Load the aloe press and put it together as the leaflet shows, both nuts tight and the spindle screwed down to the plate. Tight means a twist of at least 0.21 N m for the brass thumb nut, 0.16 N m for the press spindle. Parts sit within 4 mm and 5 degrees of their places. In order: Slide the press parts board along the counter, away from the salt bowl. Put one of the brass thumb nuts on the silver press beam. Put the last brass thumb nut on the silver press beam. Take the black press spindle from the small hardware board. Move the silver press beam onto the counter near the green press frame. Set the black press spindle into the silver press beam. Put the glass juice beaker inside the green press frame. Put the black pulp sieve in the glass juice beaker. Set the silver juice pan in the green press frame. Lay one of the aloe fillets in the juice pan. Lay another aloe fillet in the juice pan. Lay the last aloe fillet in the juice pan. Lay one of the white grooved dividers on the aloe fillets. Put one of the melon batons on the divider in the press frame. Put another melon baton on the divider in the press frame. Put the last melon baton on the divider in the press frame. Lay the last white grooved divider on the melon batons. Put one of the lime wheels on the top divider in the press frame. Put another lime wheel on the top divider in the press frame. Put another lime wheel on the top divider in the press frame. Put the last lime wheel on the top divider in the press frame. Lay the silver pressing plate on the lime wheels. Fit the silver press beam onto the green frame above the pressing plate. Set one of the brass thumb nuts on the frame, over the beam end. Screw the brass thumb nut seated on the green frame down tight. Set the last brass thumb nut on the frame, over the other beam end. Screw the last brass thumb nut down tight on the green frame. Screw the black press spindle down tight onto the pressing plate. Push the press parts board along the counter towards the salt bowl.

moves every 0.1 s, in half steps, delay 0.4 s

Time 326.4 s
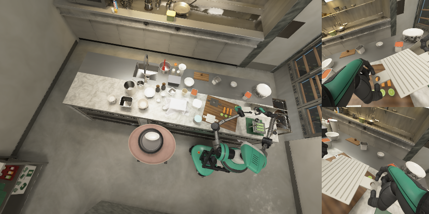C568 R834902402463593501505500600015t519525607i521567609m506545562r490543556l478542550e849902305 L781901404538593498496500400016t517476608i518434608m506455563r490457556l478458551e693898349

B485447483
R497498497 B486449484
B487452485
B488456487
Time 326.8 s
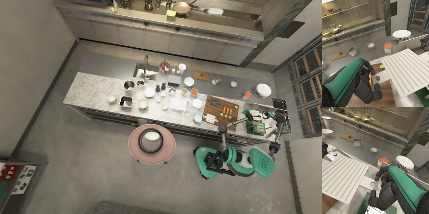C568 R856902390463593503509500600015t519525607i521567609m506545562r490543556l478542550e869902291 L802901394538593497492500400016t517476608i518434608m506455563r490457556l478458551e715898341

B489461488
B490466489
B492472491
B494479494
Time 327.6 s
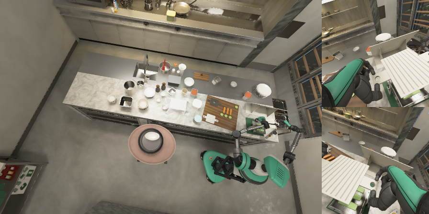C568 R900902361464593506517500599015t519525607i521567609m506545562r490543556l478542550e902902264 L847901370537593494484500401016t517476608i518434608m506455563r490457556l478458551e753898326

hold
Rt503520491
L504498496
hold
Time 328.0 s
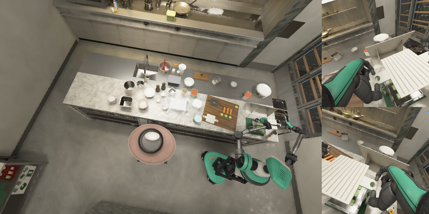C568 R904902359464593506518500598015t519525607i521567609m506545562r490543556l478542550e906902261 L851901368537593494483500401016t517476608i518434608m506455563r490457556l478458551e757898324

hold
hold
R507512501 L506512500
R514526503500498500500 L514526500500498500500
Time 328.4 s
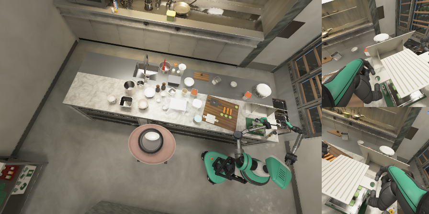C568 R904902359464593506518500598015t519525607i521567609m506545562r490543556l478542550e906902261 L851901368537593494483500401016t517476608i518434608m506455563r490457556l478458551e757898324

R514546503 L513546499
R507558501 L507558499
R501566499 L501566499
R499564499 L497564500
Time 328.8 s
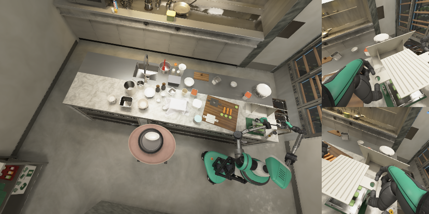C568 R904903359464593506517500599016t519525607i521567609m506545562r490543556l478542550e906902261 L851901368537593494483500401016t517476608i518434608m506455563r490457556l478458551e757898324

R496554499 L497554500
R499540499 L499540499
R500520497 L501522499
hold
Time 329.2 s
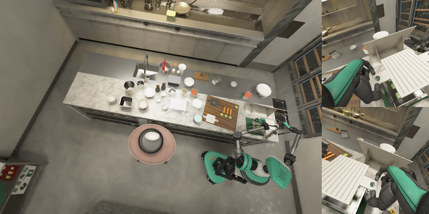C568 R906914360464593506517501599015t519525607i521567609m506545562r490543556l478542550e906907259 L853912368537593494484500401016t517476608i518434608m506455563r490457556l478458551e756904323

hold
hold
hold
R497512503 L499506504
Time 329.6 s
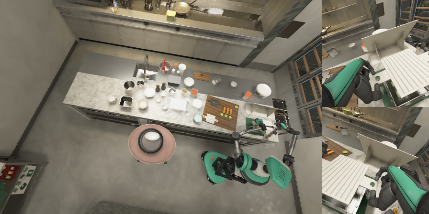C568 R906922360464593506517500599015t519525607i521567609m506545562r490543556l478542550e906912257 L853921368537593494484500401016t517476608i518434608m506455563r490457556l478458551e755909322

R494526506 L497514508
R496536504 L496522507
R497532503 L497522503
R499520499 L499524499
L499520499
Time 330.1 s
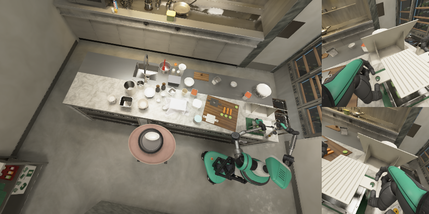C568 R906924360464593506517500599016t519525607i521567608m506545562r490543556l478542550e906912257 L853922369537593494484500401016t517476608i518434608m506455563r490457556l478458551e755909322

L501512499
L500504500
hold
hold
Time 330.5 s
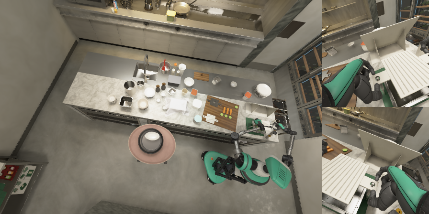C568 R905929360464593506517500599016t519525607i521567608m506545562r490543556l478542550e905915256 L852927369537593494484500401016t517476608i518434608m506455563r490457556l478458551e754911322

hold
R499500499 L499500499
R499504499t503521491 L500504497
R500506497 L500508497e496498501
R501506499 L501512499
R500506500 L500508500
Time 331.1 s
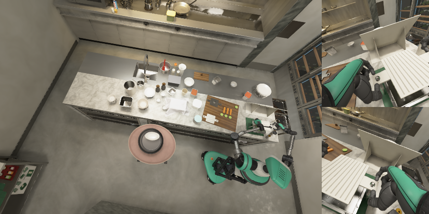C568 R905929360464593506517500599016t519525607i521567608m506545562r490543556l478542550e905915256 L852928369537593494484500401016t517476608i518434608m506455563r490457556l478458551e754912321

R500508500
R499506499
hold
Lt503479489i503519490
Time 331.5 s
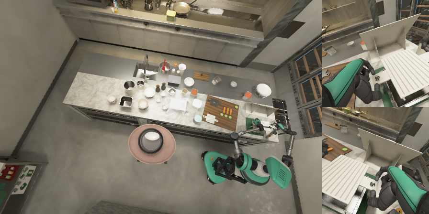C568 R906931360464593506517500599016t519525607i521567609m506545562r490543556l478542550e905915255 L852930369537593494484500401016t517476608i518434608m506455563r490457556l478458551e753912321

hold
hold
R500514500 L500514500
R499530499 L499532499
R499544499 L499546499
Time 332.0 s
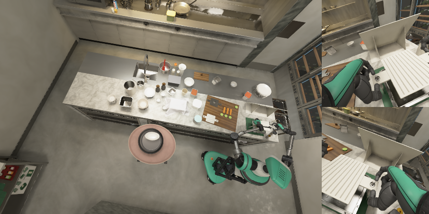C568 R905932360464593506517500599016t520525607i521567609m506545562r490543556l478542550e905916255 L852930369537593494484500401016t516475608i517433608m506455563r490457556l478458551e753912321

R500546500 L500546500
R500548500 L500548500
R499548499t503521491 L500548500
R499542499 L499544499
R499536499 L499538499
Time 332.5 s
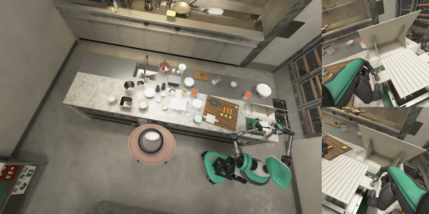C568 R905936360464593505517501599016t520525607i521567609m506545562r490543556l478542550e905918254 L852934369537593494484500401016t517475608i517433609m506455563r490457556l478458551e752915321

R499528499 L500530500
R499522499t503516494i500483491 L500522500500500500500t502483493i502515493
R500512500t501506498i499494498 L501510499t501494498i501506498
Rt500499500i500501500 Lt500501500i500499500
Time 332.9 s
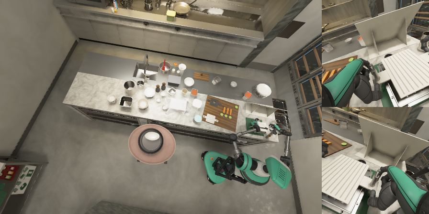C568 R905946360464593505517501599016t520525607i521567609m506545562r490543556l478542550e904922253 L852944369537593494484500401016t517475608i518433609m506455563r490457556l478458551e751919319

Lt500502500
Rt499498500i500502500 L500502500t500503500i500498500
Rt499497500i500502500 Lt500503500i500497500
Rt499493501i500506499m500500502r500499501l500499501 Lt499505500i499493500m500500502r500501501l500501501
